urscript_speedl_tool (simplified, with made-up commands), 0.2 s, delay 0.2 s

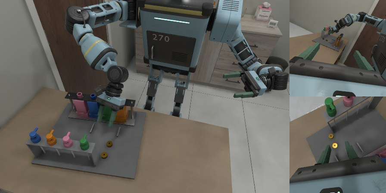R -153 624 503, -27 81 -52, -89 -1 45, 46. L 389 508 622, -99 7 -9, -9 -8 99, 110. Base. Camera 1560, 2 69 73, 100 -3 0

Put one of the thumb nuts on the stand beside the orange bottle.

right: speedl(in_tool([-0.040, -0.021, 0.085, 0.41, -0.01, -0.59]), a=5)
right: rq_move(148)
left: speedl(in_tool([0.000, 0.000, 0.000, 0.00, 0.00, 0.00]), a=5)
left: rq_move(0)
set_base([0.000, 0.000, 0.00])
